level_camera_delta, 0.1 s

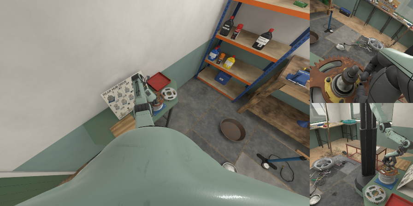R -17 831 538, 10 99 9, 66 0 -75, 5, tips 23 39 128, 24 74 131, 8 52 89, -13 48 79. Base. Head -3 58. Camera 973, 0 85 53, 100 0 0

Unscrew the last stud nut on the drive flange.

R500500501500500500499t500500500i500500500m500500500r500500500 B500500500
